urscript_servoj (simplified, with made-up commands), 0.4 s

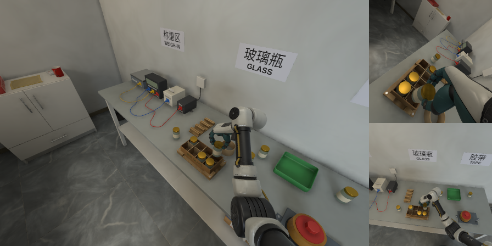R joints 40 -3 83 27 -98 -44, 584 -120 162, -1 0 -100, 56 83 -1, 37, tips 16 19 124, 24 72 125, 7 71 125, -10 42 56, -22 42 51. Torso joints 374. Base. Camera 89 5 705, 76 6 -65, 7 -100 0
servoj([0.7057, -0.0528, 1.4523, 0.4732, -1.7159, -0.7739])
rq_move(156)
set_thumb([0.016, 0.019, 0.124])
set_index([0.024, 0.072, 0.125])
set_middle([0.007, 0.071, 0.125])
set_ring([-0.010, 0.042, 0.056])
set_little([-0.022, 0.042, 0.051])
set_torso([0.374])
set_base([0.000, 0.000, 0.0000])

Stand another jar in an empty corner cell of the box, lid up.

servoj([0.6872, -0.0558, 1.4355, 0.4659, -1.6800, -0.7922])
rq_move(195)
set_thumb([0.017, 0.037, 0.121])
set_index([0.023, 0.063, 0.123])
set_middle([0.006, 0.063, 0.123])
set_ring([-0.010, 0.041, 0.057])
set_little([-0.021, 0.041, 0.052])
